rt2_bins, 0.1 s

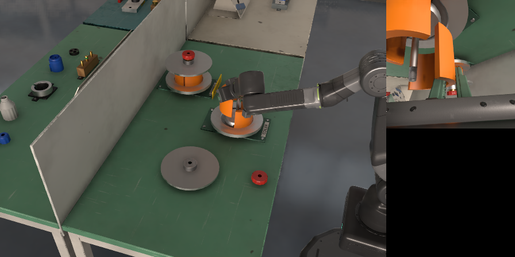R 684 -77 149, 54 -47 -70, 66 75 1, 15. Base. Camera 339 1075 1033, 28 -70 -66, -93 -37 0

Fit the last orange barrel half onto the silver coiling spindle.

0 128 128 124 129 128 126 255 128 128 128
